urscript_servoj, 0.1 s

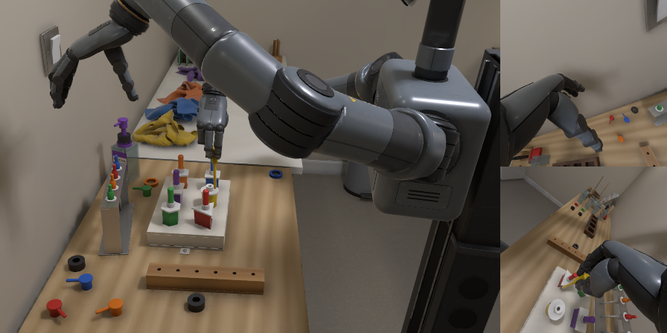R joints 37 49 -23 119 91 -87 -31, 486 -97 230, 0 1 -100, -2 100 1, 7, tips 16 33 123, 24 55 124, 6 58 125, -14 43 57. L joints 100 67 -66 78 -104 90 -129, 639 200 462, 0 0 -100, -94 -34 0, 96, tips 17 13 122, 29 -106 123, 6 -107 125, -18 -107 121. Torso joints 653. Base. Camera 278 961 764, 10 -88 -47, -99 -14 6
servoj([0.6509, 0.8540, -0.4010, 2.0822, 1.5943, -1.5229, -0.5390]) # right
rq_move(236) # right
set_thumb([0.016, 0.033, 0.123]) # right
set_index([0.024, 0.055, 0.124]) # right
set_middle([0.006, 0.058, 0.125]) # right
set_ring([-0.014, 0.043, 0.057]) # right
servoj([1.7463, 1.1704, -1.1503, 1.3654, -1.8186, 1.5769, -2.2500]) # left
rq_move(0) # left
set_thumb([0.017, 0.013, 0.122]) # left
set_index([0.029, -0.106, 0.123]) # left
set_middle([0.006, -0.107, 0.125]) # left
set_ring([-0.018, -0.107, 0.121]) # left
set_torso([0.653])
set_base([0.000, 0.000, 0.0000])

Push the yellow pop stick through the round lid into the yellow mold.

servoj([0.6338, 0.8927, -0.3557, 2.0239, 1.6218, -1.5409, -0.6003]) # right
rq_move(255) # right
set_thumb([0.018, 0.042, 0.121]) # right
set_index([0.024, 0.051, 0.123]) # right
set_middle([0.006, 0.054, 0.123]) # right
set_ring([-0.013, 0.042, 0.057]) # right
set_base([0.000, 0.000, -0.0002])
